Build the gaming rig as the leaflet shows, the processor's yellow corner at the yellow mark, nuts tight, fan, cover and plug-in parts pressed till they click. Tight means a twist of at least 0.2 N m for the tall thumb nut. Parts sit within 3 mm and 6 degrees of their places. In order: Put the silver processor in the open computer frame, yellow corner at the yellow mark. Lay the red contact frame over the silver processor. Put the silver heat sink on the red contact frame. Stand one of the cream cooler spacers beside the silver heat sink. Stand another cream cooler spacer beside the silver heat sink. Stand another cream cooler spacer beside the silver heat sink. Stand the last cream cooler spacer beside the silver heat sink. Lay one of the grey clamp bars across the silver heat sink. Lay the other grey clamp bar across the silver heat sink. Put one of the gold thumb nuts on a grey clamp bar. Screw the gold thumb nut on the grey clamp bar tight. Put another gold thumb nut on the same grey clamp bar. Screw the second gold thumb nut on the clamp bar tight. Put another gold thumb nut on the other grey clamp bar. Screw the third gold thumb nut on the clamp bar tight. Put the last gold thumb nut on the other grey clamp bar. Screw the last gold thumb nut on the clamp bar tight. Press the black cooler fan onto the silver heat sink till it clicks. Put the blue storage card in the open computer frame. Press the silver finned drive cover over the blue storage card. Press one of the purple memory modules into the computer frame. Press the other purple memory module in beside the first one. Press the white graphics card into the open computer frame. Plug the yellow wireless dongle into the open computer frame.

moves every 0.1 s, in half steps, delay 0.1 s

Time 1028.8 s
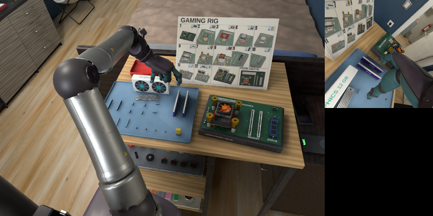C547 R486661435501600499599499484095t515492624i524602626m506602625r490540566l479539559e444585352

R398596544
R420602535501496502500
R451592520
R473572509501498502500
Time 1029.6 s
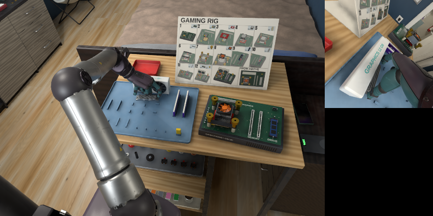C547 R466684444500600500599500487095t515492624i524602626m506602625r490540566l479539559e434598363

hold
hold
hold
R503496498
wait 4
R502508496
R502516496
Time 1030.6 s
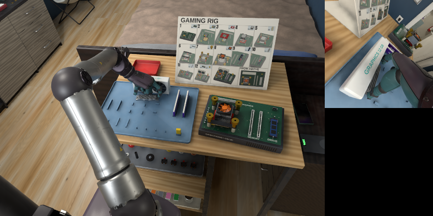C547 R467684444500600500599500487095t515492624i524602626m506602625r490540566l479539559e434598363

R502522496
R501520497
hold
hold
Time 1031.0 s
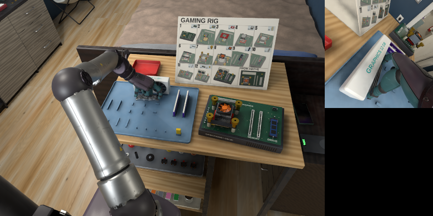C547 R467687444500600500599500487095t515492624i524602626m506602625r490540566l479539559e434599364

hold
hold
Rt500505500i500496500m500495500
hold
Rm500495500
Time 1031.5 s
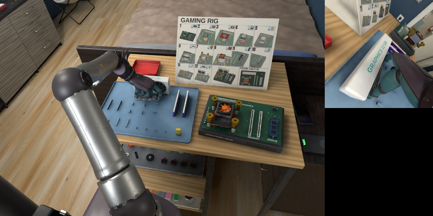C547 R467688444500600500599500487090t515494625i524600626m506600625r490540566l479539559e433599364

Rt500502500i500502500m500495500
Rt500499500i500503500m500494500
Rm500494500
R501500497t500505501i500497501m500498501
Rt500512501i500494501m500496500r500501498l500500498
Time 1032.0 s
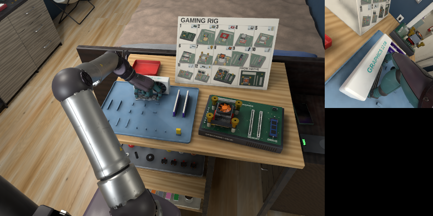C547 R467688444500600500599500487089t515494624i524602625m506596625r490540566l479539559e433599364

Rt500518501i500491501m500493500r500500497
R501500497500500500500t500516501m500491500l501500497
R503498498t500515501m500489500r500500497
R503494498i500499500m500488500r500500497l501501498
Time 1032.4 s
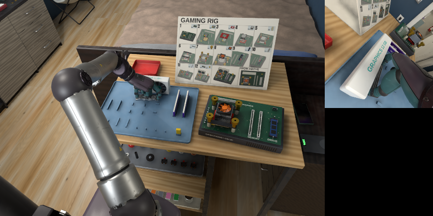C547 R466688444500600500599500488082t515498624i524594626m506597625r490540563l479540557e433599364

R503488498l500500498
R502482496t501515501r500500497l500500498
R501482497t501512501i500498500m500492500l500500498
Rt501509500i500494500m500495500r500501497l500501498
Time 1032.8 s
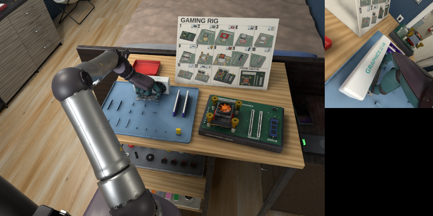C547 R467686444500600500599500487065t515510625i524593626m506587625r490540560l479540554e434598363

Rt500507499i500493500m500496500l500501498
Rt500508498i500493499m500494499r500501498l500501498
Rt499501499i500500499m500495500r500500508l500498507
Rt499502500i500499499m500495500
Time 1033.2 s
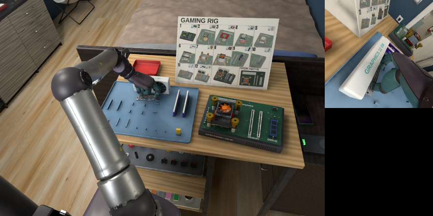C547 R467685444500600500599500487049t516519624i523585626m506582625r490541558l478541552e434598363

Ri500496500m500496501
Ri500495500m500495500r500500502
Rt500503500i500495500m500495500
Rt500503500i500495500m500495500
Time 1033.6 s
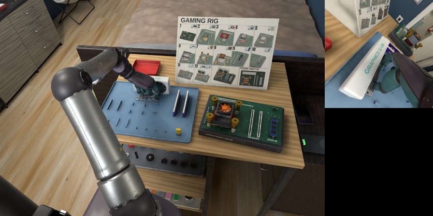C547 R467685444500600500599500487044t515520625i524582625m506576625r490540566l478539560e434598363

Rt500503500i500495500m500495500
Rt500504500i500495500m500495500
Rt500504500i500495500m500495500
Rt500504500i500495500m500495500
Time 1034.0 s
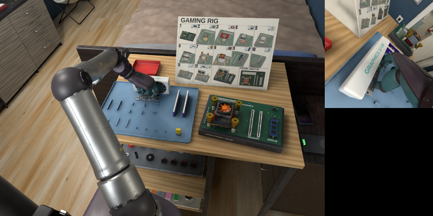C547 R467685444500600500599500487034t515524625i523576625m506570625r490540566l478539560e434598363

Rt500504500i500495500m500495500
Rt500504500i500495500m500495500
Rt500505500i500495500m500495500
Rt500504500i500495500m500495500
